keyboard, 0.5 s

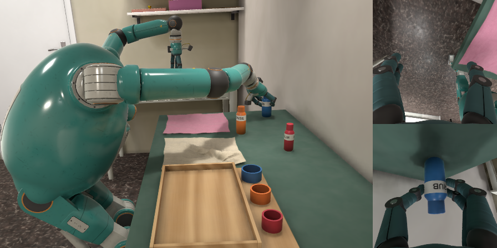R 339 355 1311, 54 69 49, -67 1 74, 35, tips 0 -26 145, 12 28 147, -12 25 147. L -55 239 1527, 0 100 0, 24 0 -97, 126, tips 0 75 145, 12 -74 147, -12 -74 147. Base. Camera 1196, -1 32 95, 100 4 0

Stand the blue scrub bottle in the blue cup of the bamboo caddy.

R> z3 thumb 0 -18 5 index 0 15 3 middle 0 13 3
